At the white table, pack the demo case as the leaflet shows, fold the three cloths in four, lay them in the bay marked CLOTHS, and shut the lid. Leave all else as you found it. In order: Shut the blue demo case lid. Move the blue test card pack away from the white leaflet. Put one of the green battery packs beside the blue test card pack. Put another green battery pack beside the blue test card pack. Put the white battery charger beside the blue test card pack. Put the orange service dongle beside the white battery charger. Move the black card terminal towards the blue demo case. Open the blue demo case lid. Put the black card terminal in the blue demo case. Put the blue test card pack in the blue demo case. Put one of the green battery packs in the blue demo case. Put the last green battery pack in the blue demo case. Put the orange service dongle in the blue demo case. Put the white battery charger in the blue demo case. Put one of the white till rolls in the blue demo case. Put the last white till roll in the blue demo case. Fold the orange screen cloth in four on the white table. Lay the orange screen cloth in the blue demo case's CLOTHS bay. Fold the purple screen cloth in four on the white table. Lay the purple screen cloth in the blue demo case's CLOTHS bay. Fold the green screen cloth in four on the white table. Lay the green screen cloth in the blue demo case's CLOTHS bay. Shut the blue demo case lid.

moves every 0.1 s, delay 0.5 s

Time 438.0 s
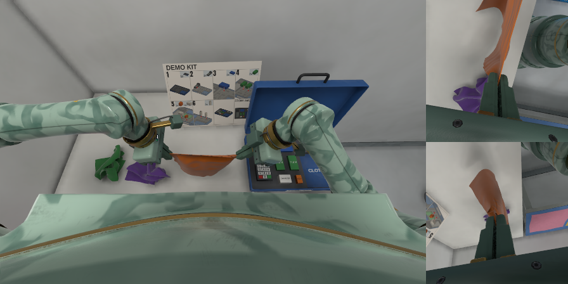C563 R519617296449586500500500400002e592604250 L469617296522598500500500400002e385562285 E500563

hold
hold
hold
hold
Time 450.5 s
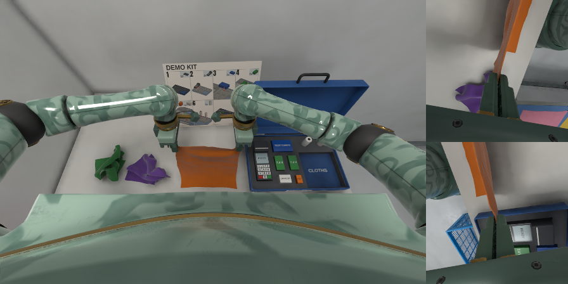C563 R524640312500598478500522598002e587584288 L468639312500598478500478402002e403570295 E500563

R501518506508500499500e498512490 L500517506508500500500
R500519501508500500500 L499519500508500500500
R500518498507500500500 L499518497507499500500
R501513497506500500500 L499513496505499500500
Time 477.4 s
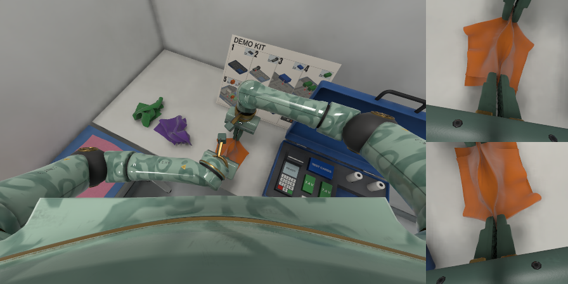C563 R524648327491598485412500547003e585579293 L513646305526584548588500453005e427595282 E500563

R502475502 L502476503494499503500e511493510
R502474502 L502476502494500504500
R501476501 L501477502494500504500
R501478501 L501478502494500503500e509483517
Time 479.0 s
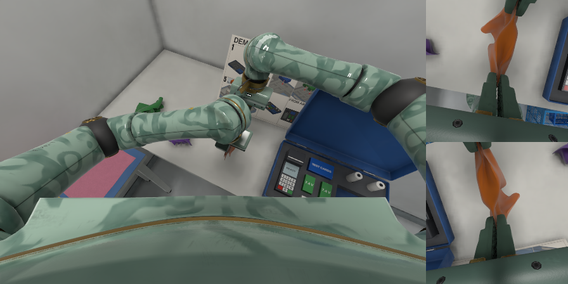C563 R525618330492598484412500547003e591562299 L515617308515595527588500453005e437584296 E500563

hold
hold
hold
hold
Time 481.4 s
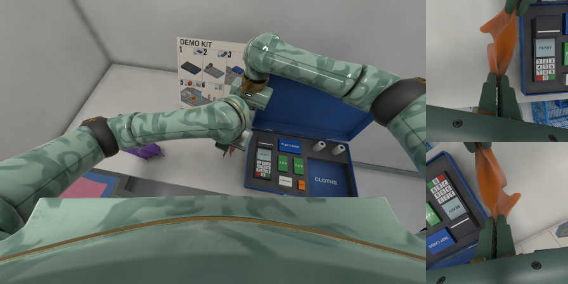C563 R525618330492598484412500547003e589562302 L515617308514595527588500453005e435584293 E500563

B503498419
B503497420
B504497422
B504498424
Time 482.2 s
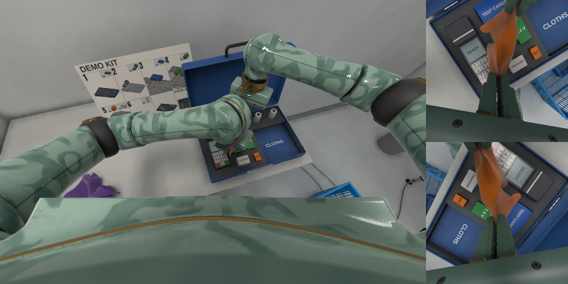C563 R525618330492598484412500547003e591562299 L515617308514595527588500453004e437584296 E500563

B502499448
B502499455
B502499462
B502499468
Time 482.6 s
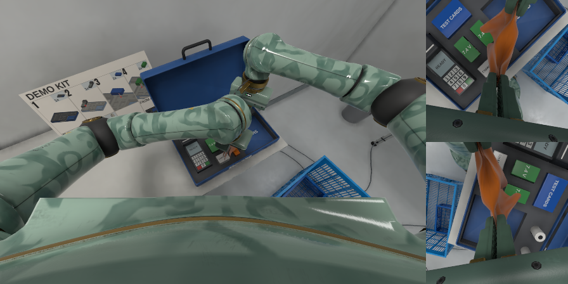C563 R525618330492598484412500547003e589562302 L515617308514595528588500453004e435584294 E500563

B501499477
B500499485
B500500493
hold
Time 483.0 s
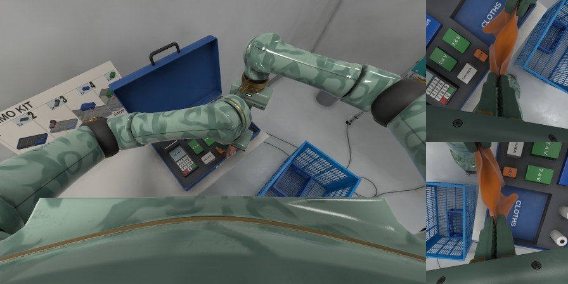C563 R525618330492598484412500547003e591562299 L515617308514595527588500453004e437584296 E500563

hold
hold
hold
hold
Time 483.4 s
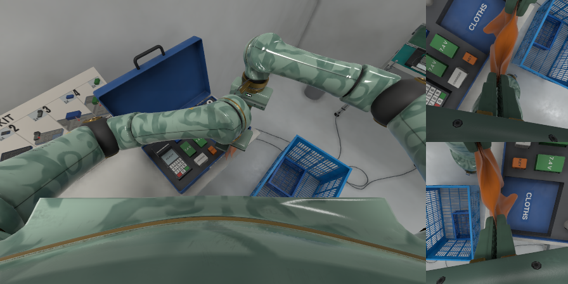C563 R525618330492598484412500547003e591562300 L515617308514595527588500453004e437584295 E500563

hold
hold
hold
hold
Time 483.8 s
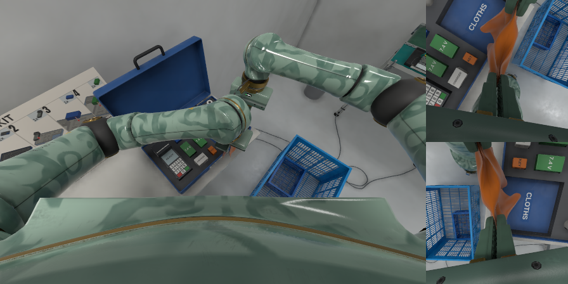C563 R525618330492598484412500547003e591562299 L515617308514595527588500453004e437584296 E500563

hold
hold
hold
hold
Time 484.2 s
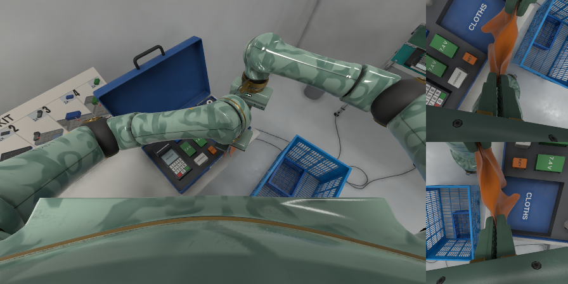C563 R525618330492598484412500547003e591562299 L515617308514595527588500453004e437584296 E500563

hold
hold
hold
hold
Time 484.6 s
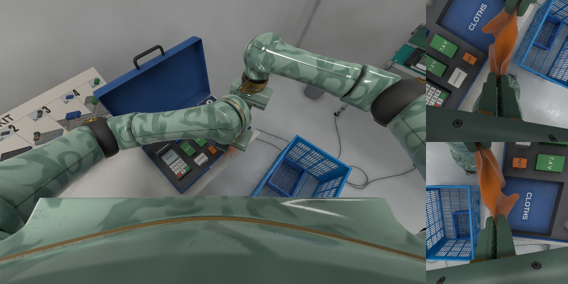C563 R525618330492598484412500547003e591562299 L515617308514595527588500453004e437584296 E500563

hold
hold
hold
hold
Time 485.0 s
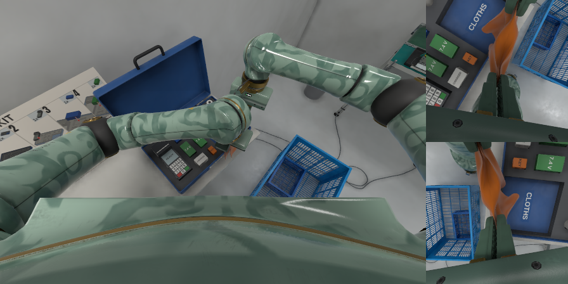C563 R525618330492598484412500547003e591562299 L515617308514595527588500453004e437584296 E500563

hold
hold
hold
hold
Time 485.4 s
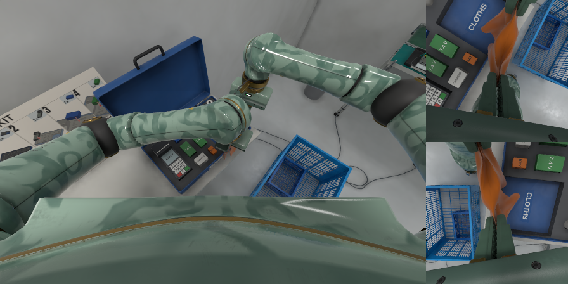C563 R525618330492598484412500547003e591562299 L515617308514595527588500453004e437584296 E500563

hold
hold
hold
hold
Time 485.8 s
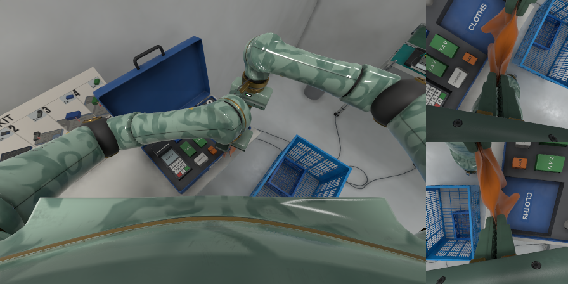C563 R525618330492598484412500547003e591562299 L515617308514595527588500453004e437584296 E500563

R499500504501501501500 L498500504501501501500
R497500509501503502500 L495500510501503502500
R495500516502505504500 L491500519502505504500
R493501523504507505500 L487501526503507505500
R491501527504508506500 L485502529504508506500
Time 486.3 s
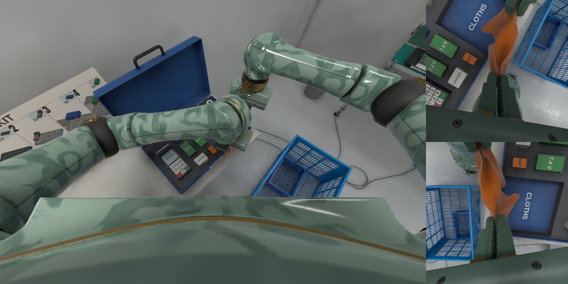C563 R525618330492598484412500547003e591562299 L515617308514595527588500453004e437584296 E500563

R491502528505509507500 L485502532504509507500
R491505528505509506500 L485504532504509506500
R491507528505509506500 L486507531505509506500
R491508528506509506500 L485509531506509506500
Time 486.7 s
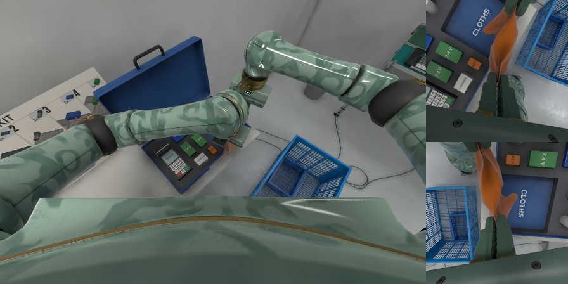C563 R524618334488598486414496550003e590563300 L513617313512595529586504449004e436582297 E500563

R492509526506508506500 L486509530505508506500
R492510524506507505500 L487510528505507505500
R492511522505506505500 L488512524505506504500
R492513517504505504500 L489514517504504504500
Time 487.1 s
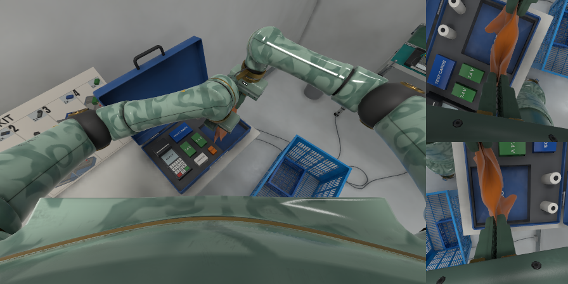C563 R520620346478597495422486560003e586566300 L507618327508594533578515439004e432580298 E500563

R493514512503503503500 L490515511503502503500
R493514509503501502500 L492515508502501502500
R494514507503500502500 L493514506502500502500
R495510505 L495510503
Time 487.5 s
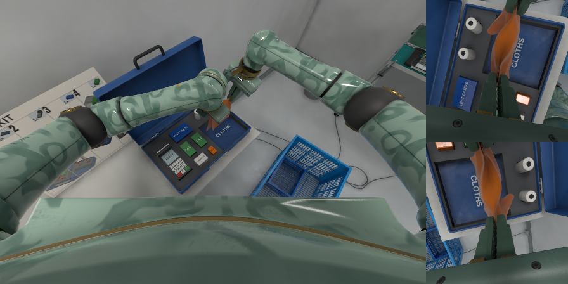C563 R517624358470595505431474568003e581569300 L501623341504592539568526432004e429578299 E500563

R497506503 L497506501
R499502501501500500500 L499503500
hold
hold
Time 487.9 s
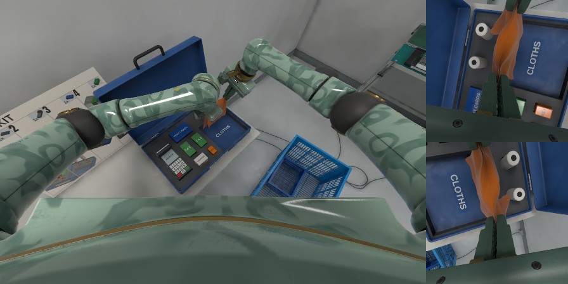C563 R513630365465593511435468569003e575572300 L497629348502590544564533430004e428579298 E500563

hold
hold
hold
hold
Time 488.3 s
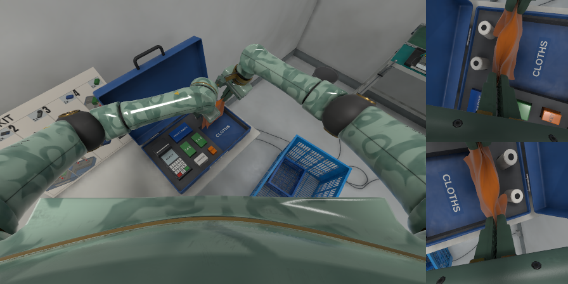C563 R512634366464593512436466568003e573573300 L495633349501589545564534431004e427580297 E500563

hold
hold
hold
hold
R499499501501500501500 L498499501501500501500
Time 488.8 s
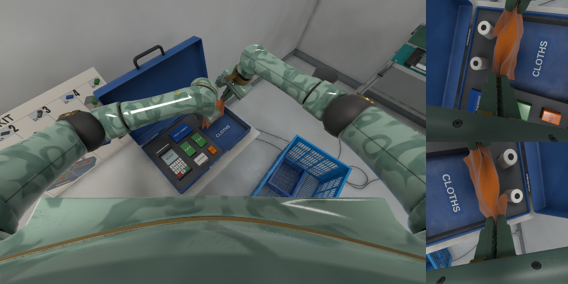C563 R512634366464593512436466568003e573573300 L495633349501589545564534431004e427580297 E500563

R496498504502500502500 L496498503502500502500
R493496507503501503500 L493496506503500504500
R492495509505501504500 L490495509504500505500
R491497510505500504500 L489497510505500505500
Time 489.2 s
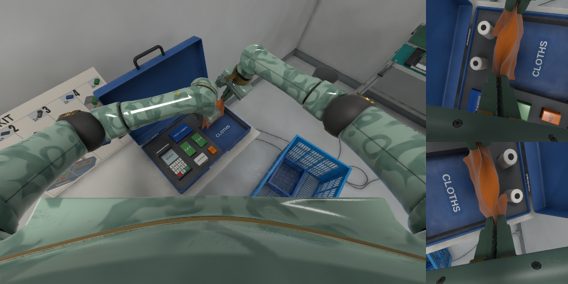C563 R512634366464593512436466568003e573573300 L496633349501589545564534431004e427580297 E500563

R490500510505500504500 L490501509505500504500
R492505508504500503500 L492506507504500504500
R495510505503500503500 L494510504503500503500
R499512501503500503500 L498512501502500502500
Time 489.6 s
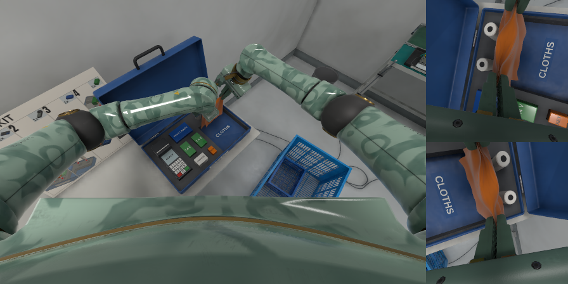C563 R510632368461591516437461568003e572573300 L493632351498588548562539432004e427580298 E500563

R502513498503500502500 L501514498502500502500
R505513496 L504514495501500502500
R506512494 L506512493
R507511492 L507511492500500501500
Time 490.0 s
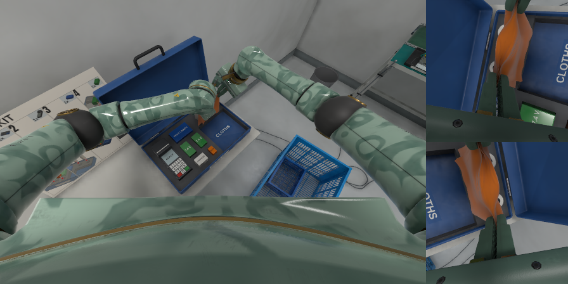C563 R506634372456587521439454565003e569574300 L490633355493584554560547435004e427579298 E500563

R508510491 L508511490
R509509491 L509510489
R509510491 L509510490
R509509491 L509509491
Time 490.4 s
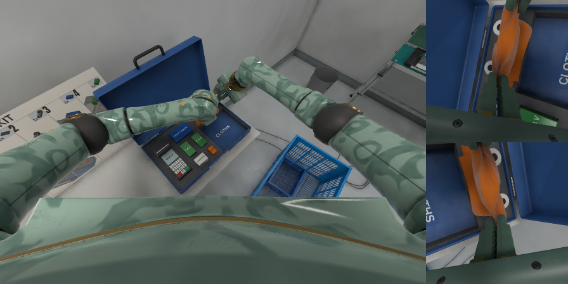C563 R507640371454586524440450563003e569578298 L491639354491583556559550436004e429582296 E500563

R510509490 L508509490
R509508491 L508509490
R508508492 L508508491
R506506494 L505505493
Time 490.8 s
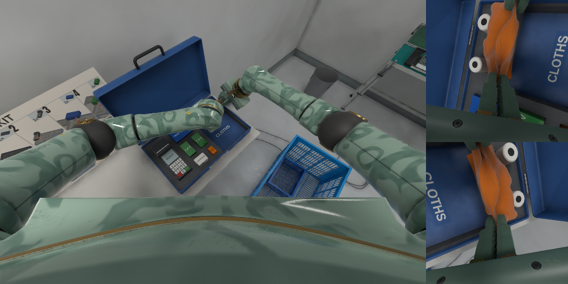C563 R510645368454586524440450563003e573581295 L494644350491582556559550436004e432584295 E500563

R504503496 L503503496
R502501498 L501502498
hold
hold
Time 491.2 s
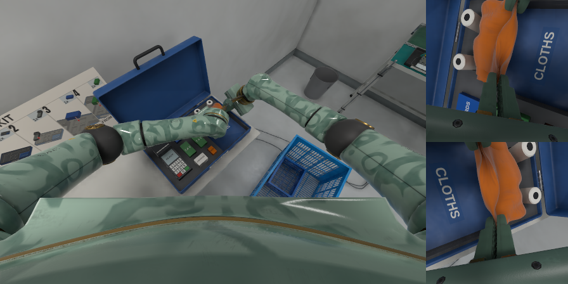C563 R514649364454586523440450563003e577583292 L498648346491582556559550436004e436587293 E500563

hold
hold
hold
hold
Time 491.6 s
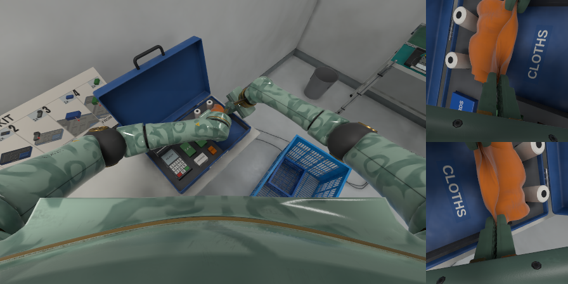C563 R516650362454586523440450563003e579584290 L499650345491582556559550436004e437588292 E500563

hold
R500498500 L500498499
R501496499 L501496499
R502493498 L501493498
R503492497 L502491497e499497503
R504491496 L503492495
R504492495 L504493495
